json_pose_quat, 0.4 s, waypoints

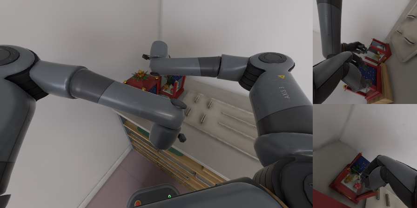R 680 -188 164, 5 -7 -100, 69 -72 9, 0, tips 16 40 123, 24 53 124, 6 53 124, -14 43 56. L 457 -85 146, 61 21 -76, -74 48 -46, 17, tips 17 -23 124, 25 -69 125, 6 -44 75, -13 -40 67. Base. Camera 129 -15 517, 68 -13 -72, -18 -98 0
{"right": {"position": [0.680, -0.188, 0.164], "rotation": [0.045, 0.926, 0.374, 0.011], "gripper": 0.000, "thumb": [0.016, 0.040, 0.123], "index": [0.024, 0.053, 0.124], "middle": [0.006, 0.053, 0.124], "ring": [-0.014, 0.043, 0.056]}, "left": {"position": [0.457, -0.085, 0.146], "rotation": [0.336, -0.502, 0.793, -0.079], "gripper": 0.017, "thumb": [0.017, -0.023, 0.124], "index": [0.025, -0.069, 0.125], "middle": [0.006, -0.044, 0.075], "ring": [-0.013, -0.040, 0.067]}, "base": [0.000, 0.000, 0.000]}

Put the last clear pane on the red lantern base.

{"right": {"position": [0.680, -0.188, 0.144], "rotation": [0.044, 0.926, 0.374, 0.011], "thumb": [0.019, 0.059, 0.114], "index": [0.023, 0.041, 0.119], "middle": [0.006, 0.046, 0.121], "ring": [-0.013, 0.043, 0.056]}, "left": {"thumb": [0.017, -0.023, 0.123], "ring": [-0.013, -0.040, 0.066]}}
